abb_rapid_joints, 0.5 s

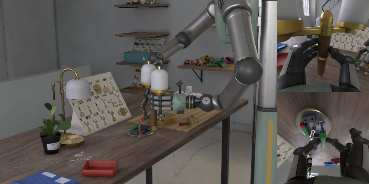R joints 47 32 -83 95 -51 -36 -20, 467 -43 99, 20 27 -94, -88 48 -5, 11, tips 0 -15 144, 23 78 145, 0 14 146, -23 78 145. L joints -12 49 -69 110 68 8 119, 401 210 237, 99 -17 -1, -17 -99 1, 22, tips 0 21 144, 23 -19 146, 0 -19 146, -23 -21 146. Torso joints 898. Base. Camera 194 1964 653, 15 -97 -21, -99 -15 -2
T_ROB_R: MoveAbsJ [47.1,31.8,-82.8,95.5,-50.8,-35.7,-19.9], vmax, fine, tool0;
T_ROB_R: g_MoveTo 11.2;
T_ROB_R: Set_thumb [0.0,-14.6,144.4];
T_ROB_R: Set_index [23.0,78.0,144.9];
T_ROB_R: Set_middle [0.0,14.3,145.8];
T_ROB_R: Set_ring [-23.0,77.9,145.2];
T_ROB_L: MoveAbsJ [-12.2,48.7,-69.4,110.2,67.8,7.9,118.8], vmax, fine, tool0;
T_ROB_L: g_MoveTo 22.3;
T_ROB_L: Set_thumb [0.0,20.8,144.4];
T_ROB_L: Set_index [23.0,-18.9,146.2];
T_ROB_L: Set_middle [0.0,-19.2,145.8];
T_ROB_L: Set_ring [-23.0,-21.4,145.8];
Set_torso [897.8];
Set_base [0.0,0.0,0.0];

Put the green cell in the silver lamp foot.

T_ROB_R: MoveAbsJ [47.5,31.2,-83.3,93.2,-49.5,-33.3,-24.1], vmax, fine, tool0;
T_ROB_R: g_MoveTo 0.0;
T_ROB_R: Set_thumb [0.0,-8.5,142.3];
T_ROB_R: Set_index [23.0,77.4,145.5];
T_ROB_R: Set_middle [0.0,5.4,142.9];
T_ROB_R: Set_ring [-23.0,77.3,145.3];
T_ROB_L: MoveAbsJ [-12.2,48.8,-69.4,110.4,67.8,7.9,118.7], vmax, fine, tool0;
T_ROB_L: g_MoveTo 7.5;
T_ROB_L: Set_thumb [0.0,-7.5,131.5];
T_ROB_L: Set_index [23.0,-2.1,139.7];
T_ROB_L: Set_middle [0.0,-2.2,138.8];
T_ROB_L: Set_ring [-23.0,-3.8,139.4];
Set_base [0.0,0.1,0.0];
